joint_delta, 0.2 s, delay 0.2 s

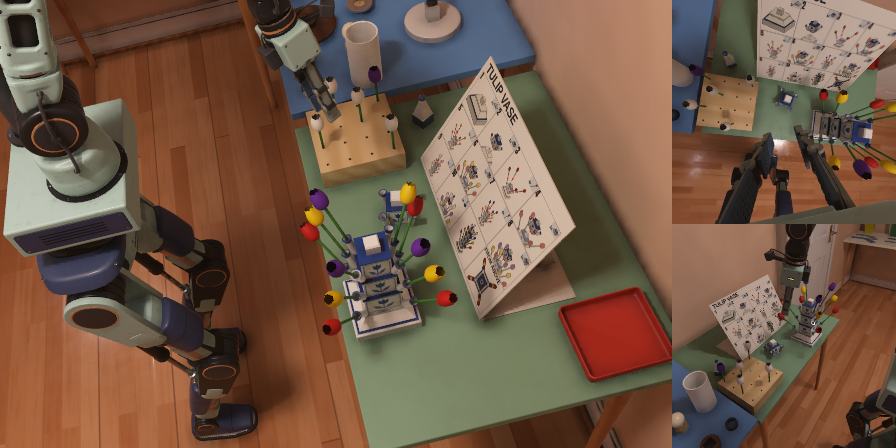R joints -11 11 -5 122 -15 36 -7, 474 5 278, 23 -14 -96, 38 -90 22, 38. Torso joints 411. Base. Camera 437 -905 1212, 1 57 -82, 97 -20 -13

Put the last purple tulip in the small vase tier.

R454614524408573482521500
